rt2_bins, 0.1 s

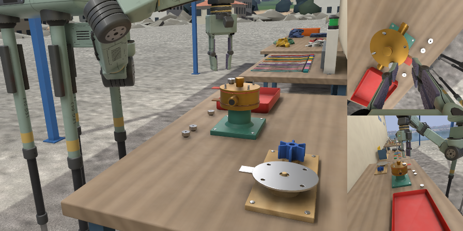R 604 11 209, 0 0 -100, -83 -55 0, 34. Base. Camera 900 -967 350, -41 86 -29, 91 42 -5

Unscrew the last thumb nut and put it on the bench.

0 133 136 125 128 128 104 183 128 128 128
